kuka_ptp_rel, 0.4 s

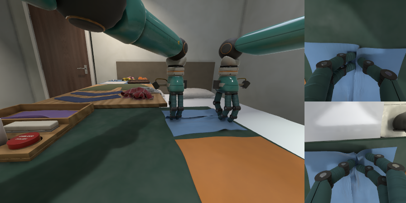R joints 96 58 -72 70 90 -86 -152, 607 -270 819, -4 0 -100, -100 -8 4, 10, tips 0 -9 145, 12 28 149, -12 9 147. L joints 114 0 -81 14 -83 85 43, 604 -83 819, -3 -1 -100, 100 9 -3, 3, tips 0 13 147, 12 -8 146, -12 -7 146. Torso joints 406. Base. Head 0 15. Camera 191 0 984, 97 0 -26, 0 -100 0

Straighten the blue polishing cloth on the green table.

R: PTP_REL {A1 0.00, A2 0.04, A3 0.00, A4 0.09, A5 -0.01, A6 0.00, A7 0.06}
R: GRIP(0.0)
R: SET_index({index_x 0.0, index_y -4.4, index_z -0.3})
L: GRIP(0.4)
